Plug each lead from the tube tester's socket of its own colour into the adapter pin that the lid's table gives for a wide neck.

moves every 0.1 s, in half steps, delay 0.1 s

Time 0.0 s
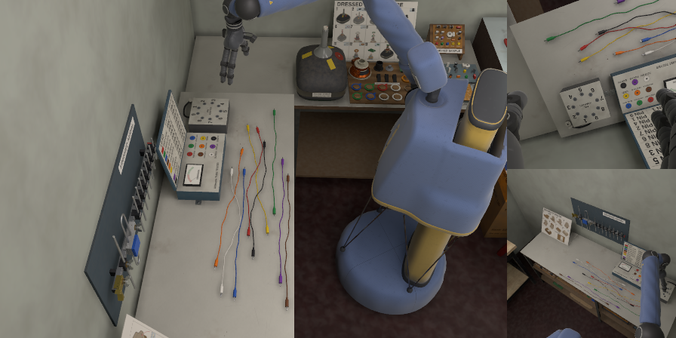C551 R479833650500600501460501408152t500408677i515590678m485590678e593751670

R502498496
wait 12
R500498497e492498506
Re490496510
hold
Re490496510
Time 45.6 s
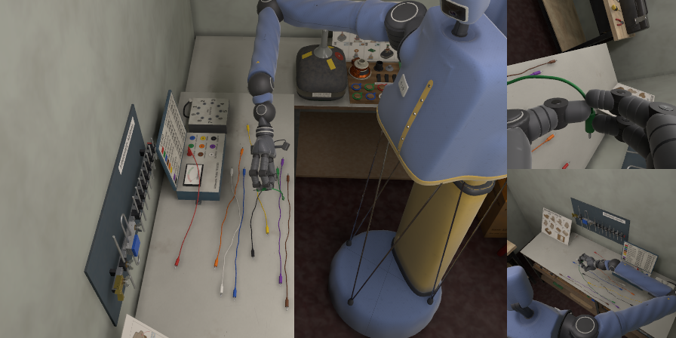C551 R506845504500549413455422456000t500487659i515503660m485512660e516794687

R492432451466528455500e513542498
R494430450466524455500e511546492
R494424450464522457500e508546487
R492418451464520457500
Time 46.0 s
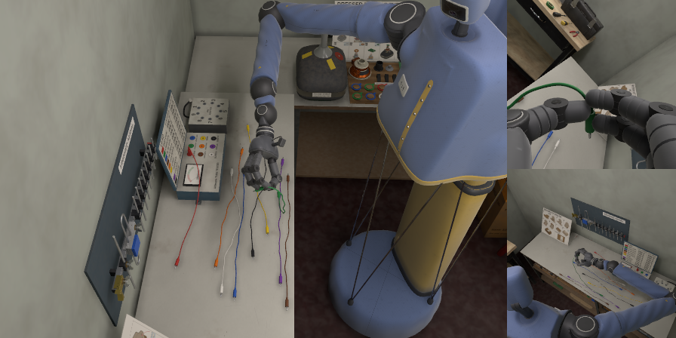C551 R504830494495528404425435485000t500487659i515503660m485512660e517802686

R494414453469516460500
R496412456474510467500
R497416465482506481500e487504478
R500426476
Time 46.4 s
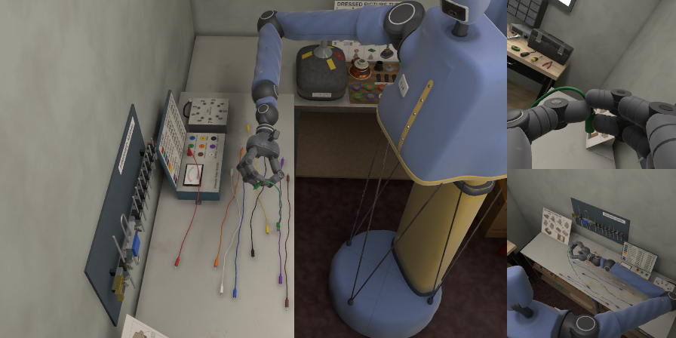C551 R501811485490511401410457505000t500487659i515503660m485512660e516809680

R500440483
R504460488
R503480493t500519487i500485490m500482490
R502492496t500516489i500488492m500485492
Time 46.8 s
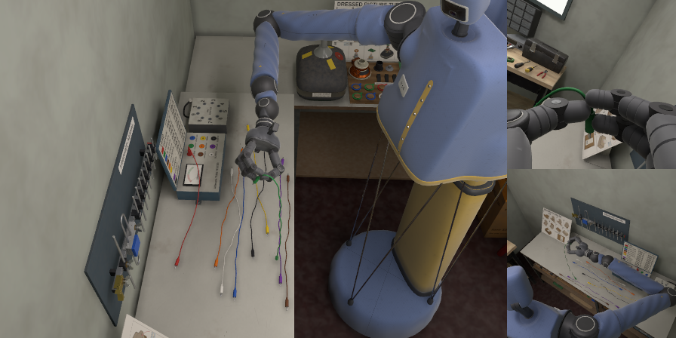C551 R501801482489509401410458506000t500487659i515503660m485512660e512805676

Rt500513492i500491494m500488494
Rt500510494i500493496m500490496
hold
Rm500490495
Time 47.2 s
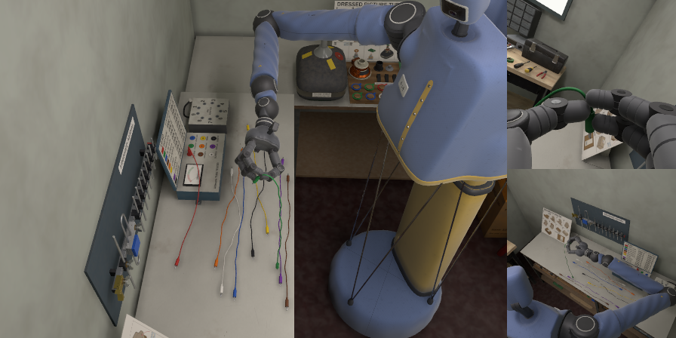C551 R501800482489509401410458506000t500487659i515503660m485512661e512805676

hold
R504500499
hold
R503498498
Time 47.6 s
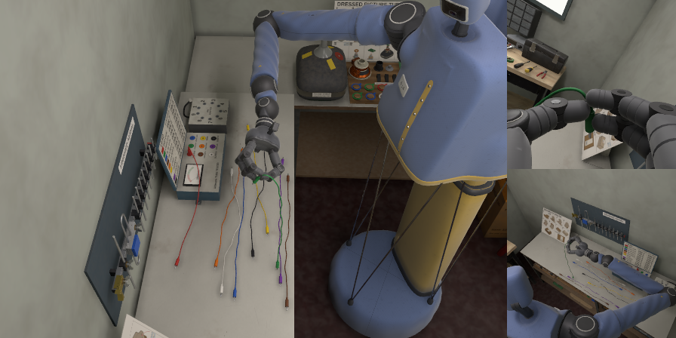C551 R501801482489509401410458506000t500487659i515503661m485512661e512805676

hold
hold
hold
hold
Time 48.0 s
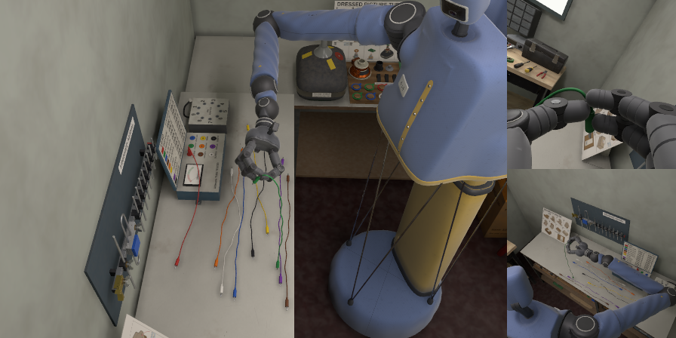C551 R501801482489509401410458506000t500487659i515503661m485512661e512805676

R503484498
R499470498502500499500
R486458498
R468456500500502500500e491466504
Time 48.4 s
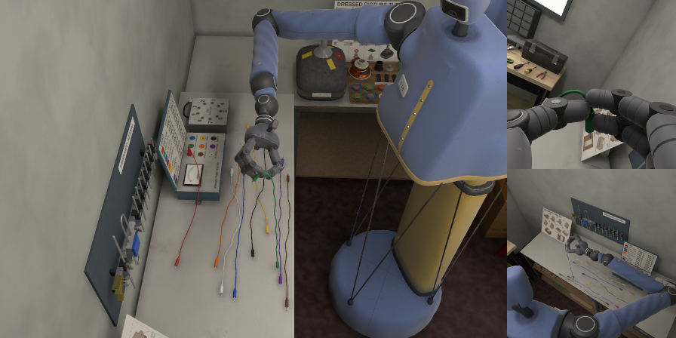C551 R500797482489509401409458506000t500487659i515503661m485512661e511804675

R442466502500506500500e493472505
R421480502500512500500e496482505
R406490503500518500500
R403496505500524500500t500512492i500491494m500489494
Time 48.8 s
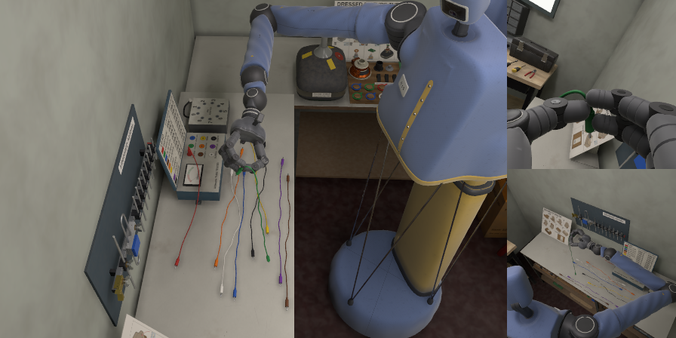C551 R486791482483509402410458512000t500487659i515503661m485512661e509798675

R401498506500526500500t500513492i500490494m500488494
R401498506501526502500t500515491i500489493m500487493e495500489
R401496506508530497500t500517489i500487491m500485492e485480486
R405496508514534492500t500518487i500486490m500483490e478468476
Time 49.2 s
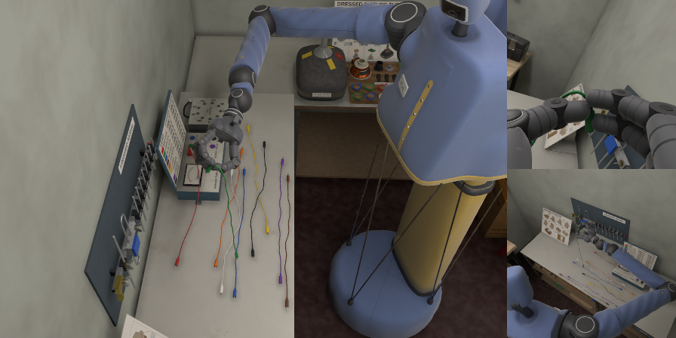C551 R463791484466510406413458527000t500487659i515503661m485512661e508798673

R411494509520542486500t500520486i500484489m500482490e468452466
R414494510523548481500t500521485m500481489
R417490510521548478500
R419494511517544478500i500484489e462464429
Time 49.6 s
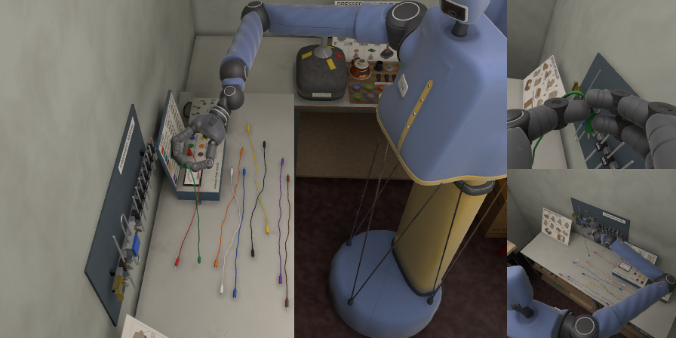C551 R443791487443527422420463546000t500487659i515502660m485511661e501789665

R435504519508534484500e483520448
R454520532502522489500e507566478
R476540556496512488500
R497552571491506487500t500520486i500485490m500482490
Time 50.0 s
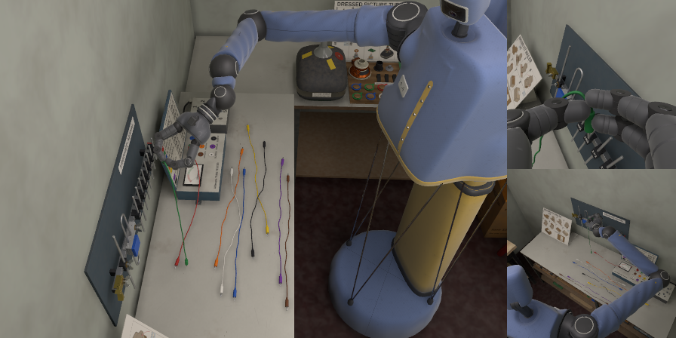C551 R429795493432537436426469560000t500487659i515502660m485511661e497791656

R509562585487504485500t500517489i500488492m500485492
R515568590486502483500t500513491i500490493m500488493e562540598
R514572593484500484500t500512492i500492494m500489494e571534604
R513574594481500484500t500511493i500492495m500490495e578532604
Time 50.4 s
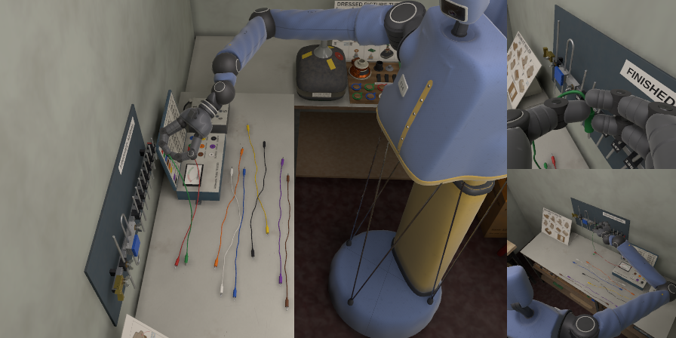C551 R431808512435538434425484564000t500487660i515503661m485511661e508801672

R511574595480502485500t500513492i500490494m500488494e583530600
R511572598481502487500t500511493i500492495m500490495
R511572598480504489500t500512492i500491494m500489494
R511572598481504491500t500511493i500492495m500490495
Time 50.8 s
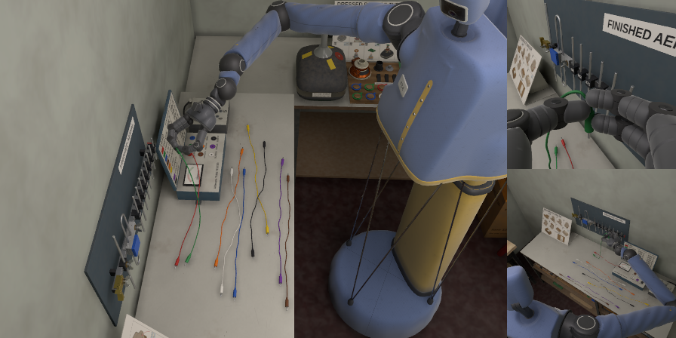C551 R432825533438536430425502567000t500487660i515503661m485511661e524806693

R512572597482506496500t500509495i500494496m500492496e586508576
R511570598483506497500t500506496i500496497m500494497e583500571
R511572598484506499500t500505497i500497498m500495498e580498564
R509572599487506502500i500496497e574498556
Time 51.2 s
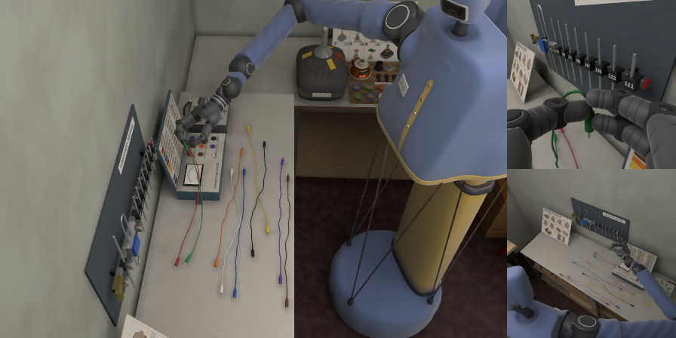C551 R434840554437529428429514569000t500487660i515504661m485511661e542808709

R509570599488508504500t500506496m500494497e568498547
R506570599489508505500t500507496i500495497e561498540
R505572600491506509500e553496533
R503572598493506510500t500508495m500493496e546498526
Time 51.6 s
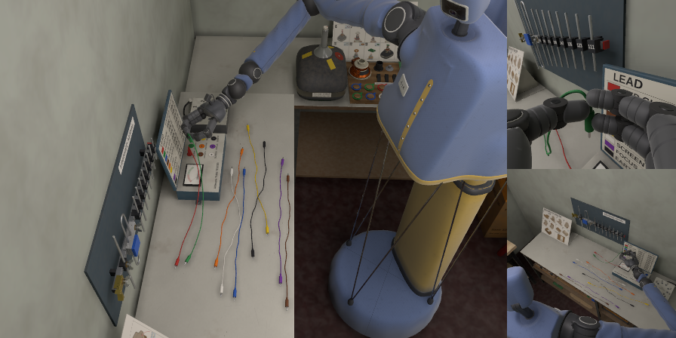C551 R436856576433522430432518571000t500486660i515504661m485511661e557807720

R502574596495504511500i500494496m500492496
R499576596498504511500t500509495
R496578594499504513500
R490580590501504512500
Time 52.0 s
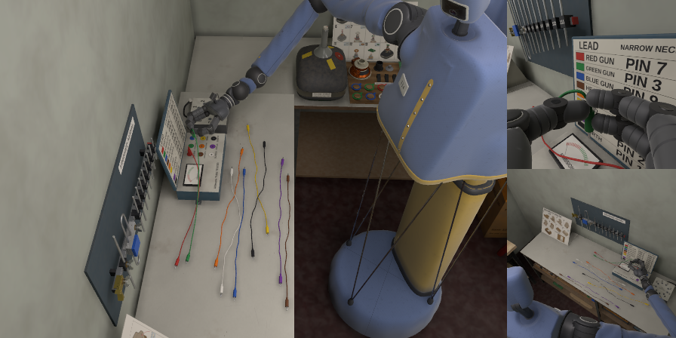C551 R435872597429515431432514572000t500486660i515504661m485511661e566807724

R486582576500502510500t500510493i500493495m500491495
R481580560501500509500e499542481
R479572539e490542475
R481558521t500511493i500492495m500490495e490540475
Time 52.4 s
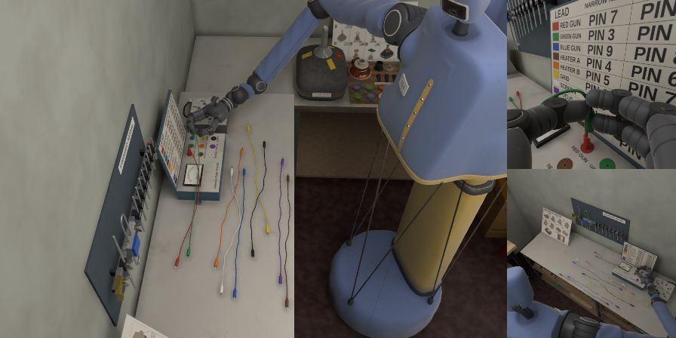C551 R432890613428510431431509572000t500487660i515503661m485511661e568814723

R486542508e492536479
R491528501t500512492i500491494m500489494e493526483
R497510500
hold
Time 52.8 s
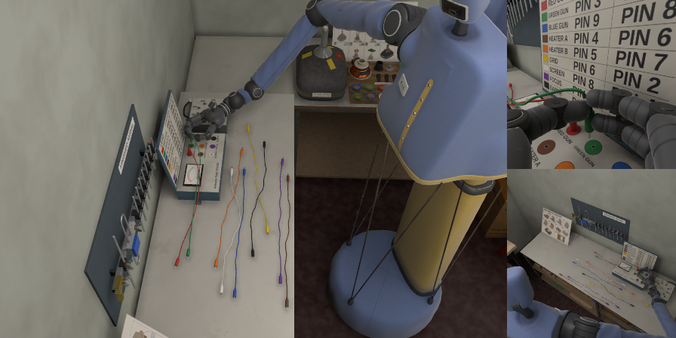C551 R429899615428510431432509572000t500487660i515503661m485511661e566820719

R502496499t500514491i500490493m500488493
hold
hold
Rt500515490i500489493m500487493
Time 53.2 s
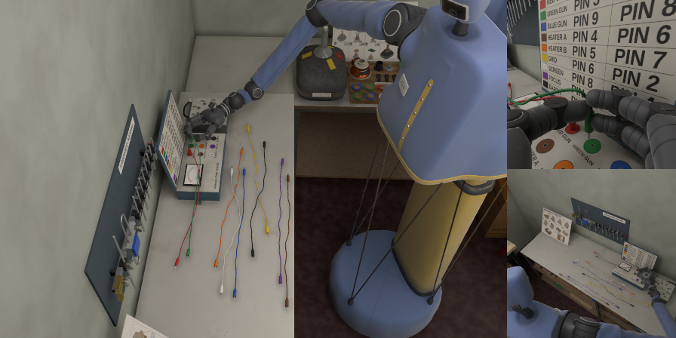C551 R428899615428510431432509573000t500487660i515503661m485511661e566820719

R500494497
hold
Rt500516489i500488492m500486492
hold
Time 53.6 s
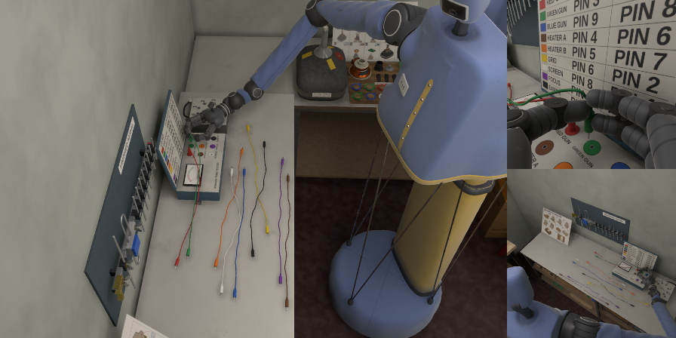C551 R428899615428510431432509573000t500487660i515503661m485511661e566820719

hold
Rt500517488i500487491m500485492
hold
Rt500518487i500486490m500485491
R503500500501500504500
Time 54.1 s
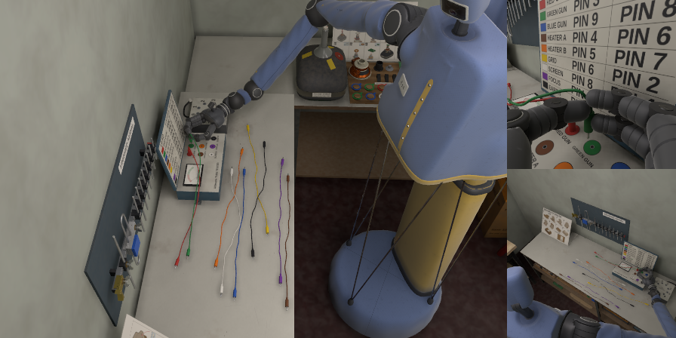C551 R428899615428510431432509573000t500487660i515503660m485511661e566820719

R504504502502500506500
R507508503503500508500t500518488i500486491
R505508504503500508500t500515490i500489493m500488493
R504508502503500508500t500511493i500492495m500490495
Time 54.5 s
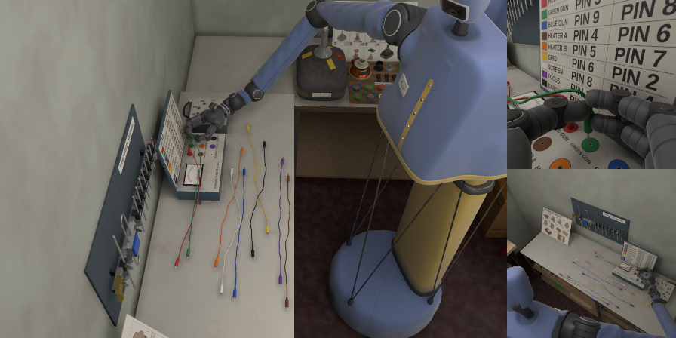C551 R428900615428509431432506573000t500487660i515503660m485511660e566822718

R502506499
R499506496
R498504494
R498504494
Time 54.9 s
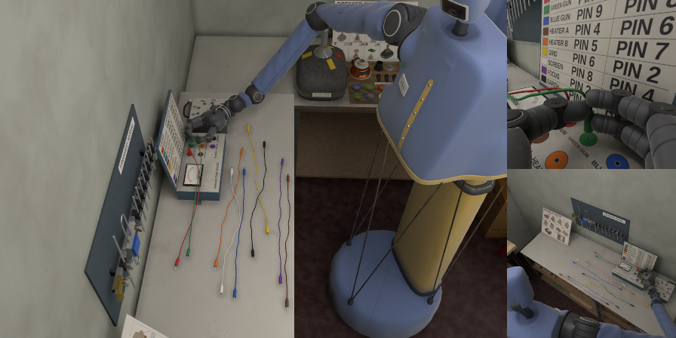C551 R428902615428507431431503573000t500487660i515503661m485511661e566824717

R500506497
R502508499
R503508500
R504510499t500512492i500491494
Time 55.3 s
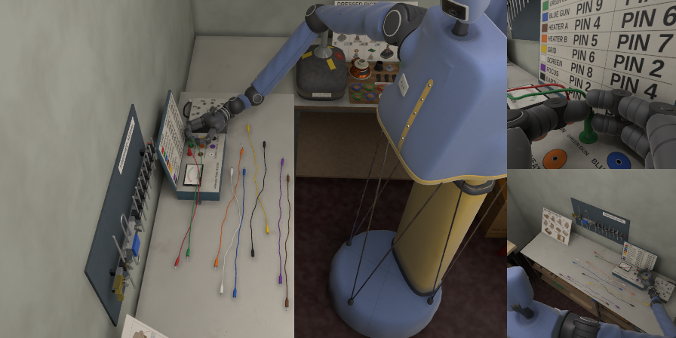C551 R428904615428507431431503573000t500487660i515503661m485511661e566826715

R504510499t500514490i500489493m500488493
R502510499t500516489i500488492m500486492
R502514499t500518488i500486491m500485491
R504516499t500520486i500485490m500483490
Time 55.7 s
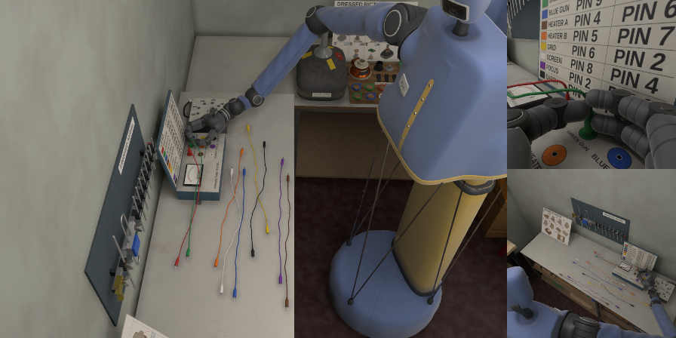C551 R428905615427507431431503573000t500487660i515503661m485511661e566827715

R504518499t500522484i500483488m500482489
R504514499
hold
hold
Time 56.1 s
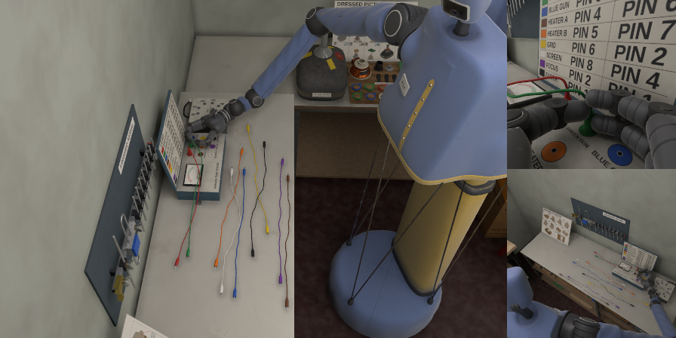C551 R428906615427506432432502573000t500487660i515503660m485511661e566828714

R504510499t500519486i500487490m500484490
R504504499t500508493i500499495m500495495
Rt500495498i500514499m500507499
R506502501t500490500i500518500m500511500
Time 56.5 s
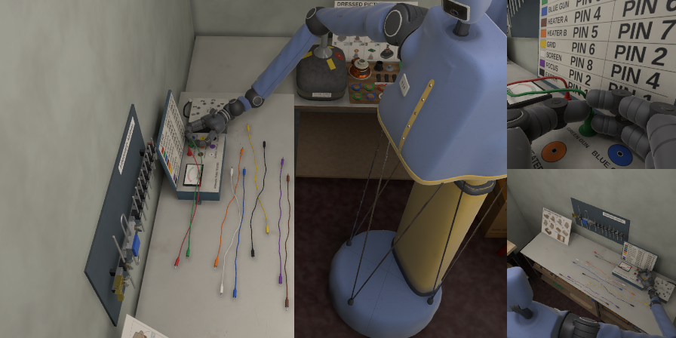C551 R428906615427507432432503573000t500487659i515504659m485511660e566828714

R518496512t500489500i500519501m500512500
R533482518501498502500i500510501m500511501e512476521
R560468504504494502500t500498500e516458533
R580458478507490503500i500499501m500501501
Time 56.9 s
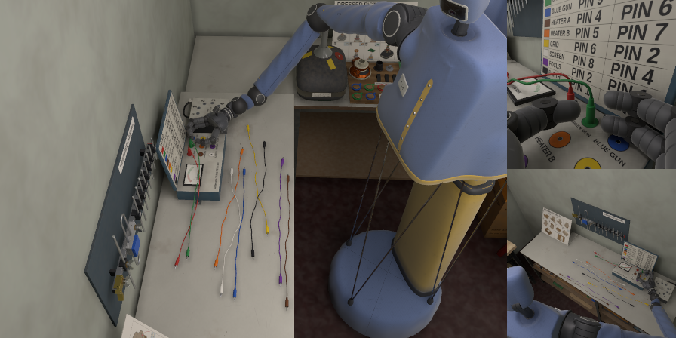C551 R432906618428508431431502573024t500476659i515523660m485523660e568825717

R588458440512484504500i500499500m500498500
R584464411519476506500
R576474392521470509500
R569480387524466513500e473478497
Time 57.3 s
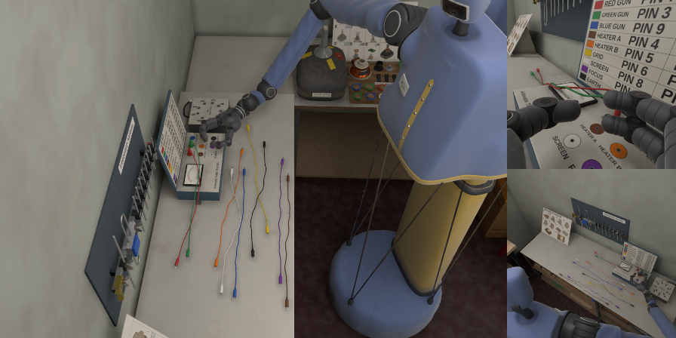C551 R450898604437513424423492563023t500477659i515522660m485522660e571815724

R563484384525462514500
R559486387527458518500
R556490389525454521500
R553488391525452524500e445498471
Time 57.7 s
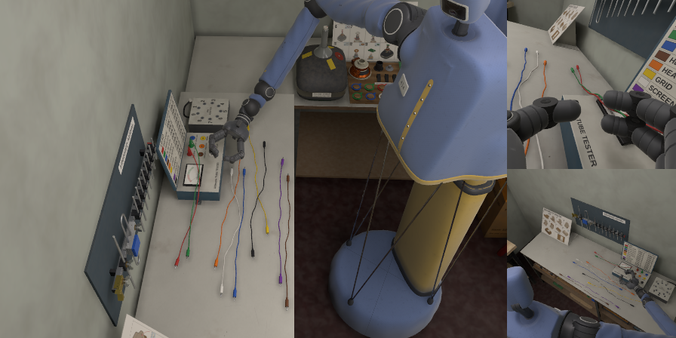C551 R463896580457522413411473537023t500477659i515522660m485522660e565812722

R550492394524450527500e436498462
R545492394525450531500e430498457
R544494396525448531500
R543494398524448534500
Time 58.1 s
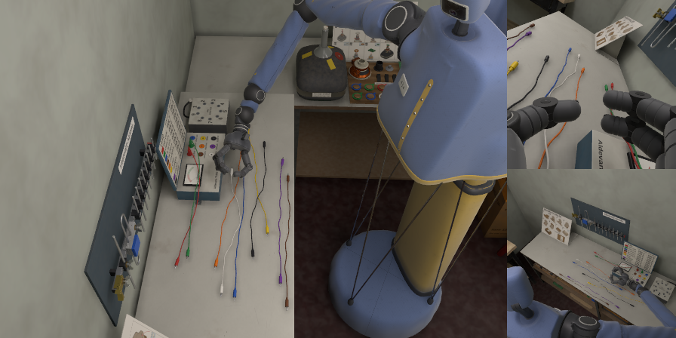C551 R474895558483531407413451500023t500477659i515522660m485522660e553812715

R543494401521446537500
R541496402521446537500
R538496405519446538500e404482416
R538496405518446539500
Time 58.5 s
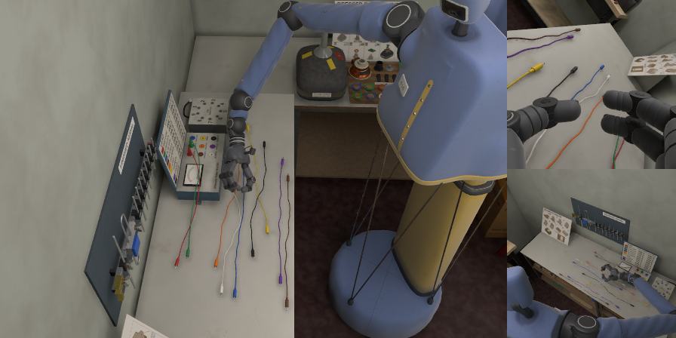C551 R483895537508544410437433462023t500477659i515522660m485522660e536812702

R536498406519446541500
R537498407519446541500
R538498409518446539500e409466386
R538498409516448540500e412458379
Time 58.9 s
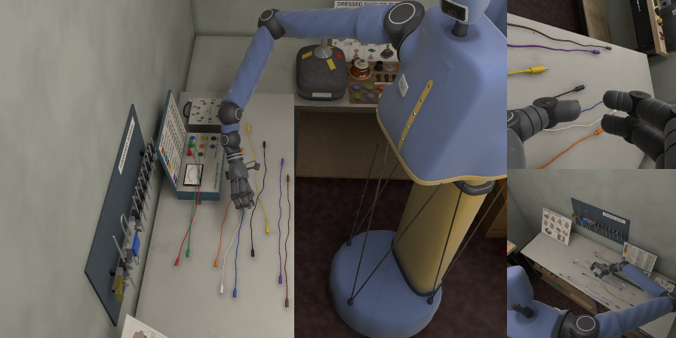C551 R491896518526559423479426436023t500477659i515522660m485522660e517808682

R537498407516448540500
R540500408516446540500
R540502408518446539500
R540502408518448539500
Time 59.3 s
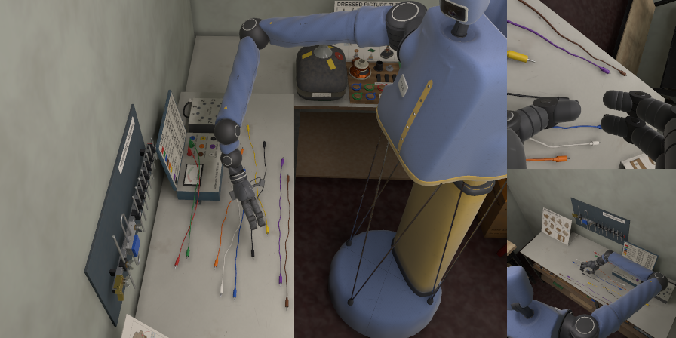C551 R499897500533575442527434430023t500477659i515522660m485522660e499800655

R540502408518448539500e457476339
R540504408517448537500e471490339
R541506409517452534500e480484337
R539506413518456532500e486462331
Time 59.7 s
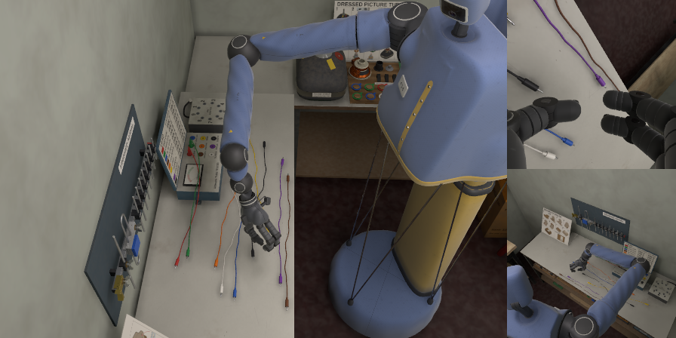C551 R507898481528589464568455442023t500477659i515522660m485522660e490794621

R539506416516458530500
R537508417517460527500
R538510419517462527500
R537512420516464526500
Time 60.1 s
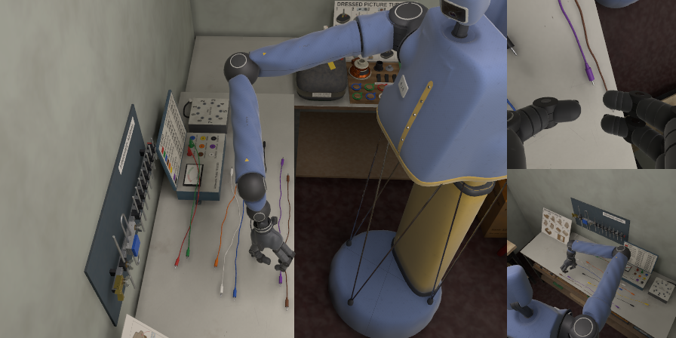C551 R514901464518597482590477463023t500477659i515522660m485522660e488786587

R537514420517464524500
R534518427515468521500
R531520434514474520500e550482374
R522522452509482513500e542492407
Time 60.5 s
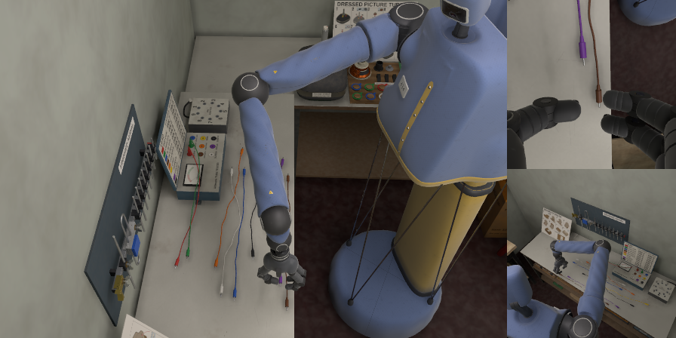C551 R520905448504600496599495485023t500477659i515522660m485522660e496780554

R517520468505490507500
R506514488
R505506497500500503500
hold
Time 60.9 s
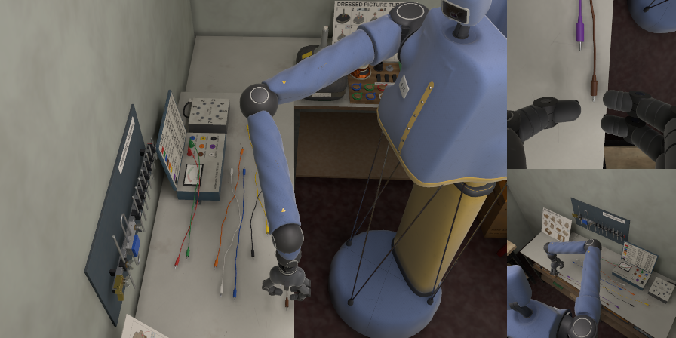C551 R523909442500600500600500492023t500477659i515522660m485522660e502779540

R503498500
hold
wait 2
R502500503
hold
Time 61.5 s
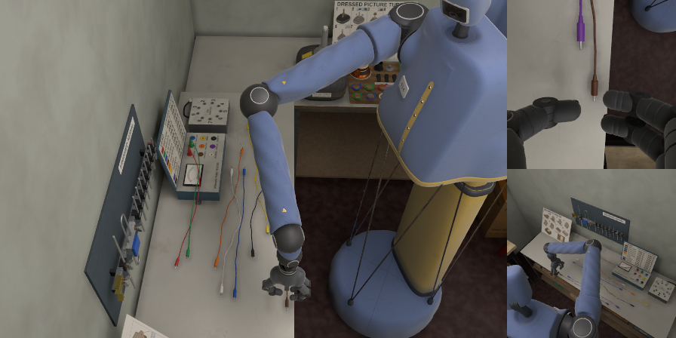C551 R523909442499600500600501492023t500477659i515522660m485522660e503780540

hold
R503498500
R503508505
R507520510
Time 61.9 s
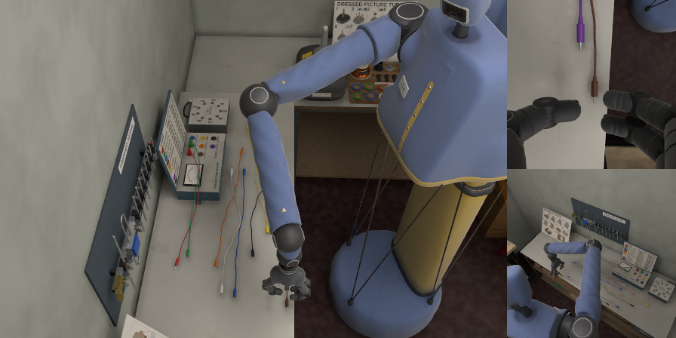C551 R523909443499600499600501492023t500477659i515522660m485522660e502780540

R508538514502498499500
R507550517500496497500
R505552514499494498500
R504548509500496500500
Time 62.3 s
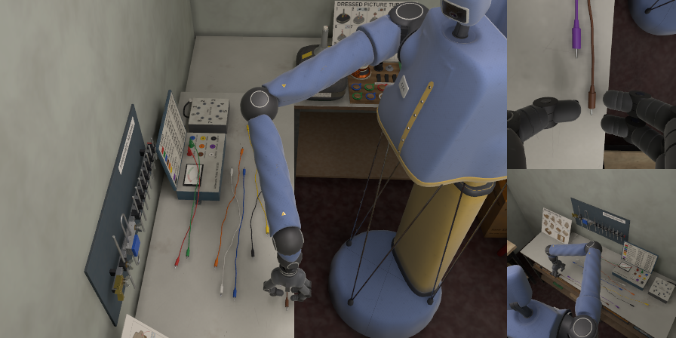C551 R524917445500600500600500493023t500477659i515522660m485522660e503785542

R504534502
R503522500
R503510500
hold
